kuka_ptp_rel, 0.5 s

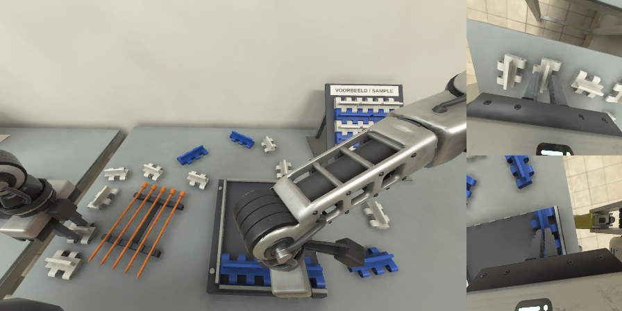R joints 95 8 -111 130 -90 94 23, 229 -92 61, 6 -41 -91, -99 -14 0, 5. L joints 68 107 -94 131 -102 67 -56, 231 413 28, 0 0 -100, 99 13 0, 21. Torso joints 436. Base. Head 10 45. Camera 120 14 452, 70 12 -71, 17 -99 0

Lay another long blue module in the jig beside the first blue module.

R: PTP_REL {A1 -0.03, A2 0.23, A3 -0.14, A4 0.13, A5 -0.23, A6 -0.13, A7 -0.07}
R: GRIP(20.8)
L: GRIP(0.0)
